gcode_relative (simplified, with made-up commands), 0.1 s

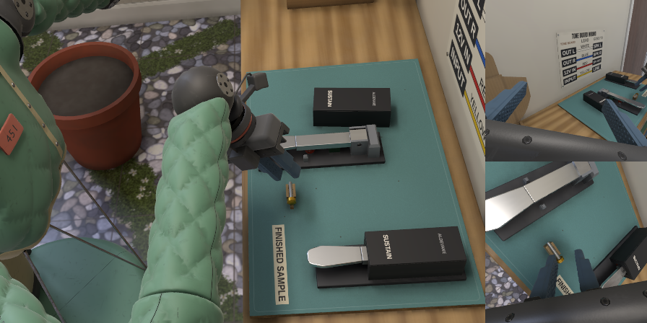R 617 -127 887, 52 0 -86, 81 -31 49, 26. L 577 399 1089, 76 -65 -7, -64 -71 -29, 110. Base. Camera 624 -790 1691, -7 65 -76, 100 -1 -10

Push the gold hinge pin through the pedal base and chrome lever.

T1 G91 G1 X-4.3 Y-5.3 Z-0.4 A-1.8 B0.1 C3.6 S24.9
